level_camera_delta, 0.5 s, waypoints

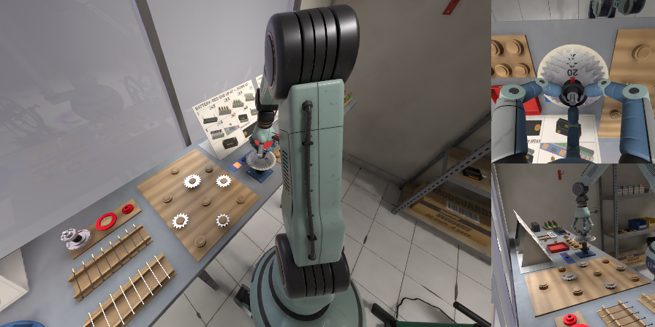R 72 535 546, 0 100 0, -96 0 -29, 38, tips 0 -27 133, 23 13 132, -23 14 132. Base. Camera 673, 0 74 67, 100 0 0

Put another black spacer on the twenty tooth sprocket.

R500506501500500500485t500502499i497498499m503498499 B500500500
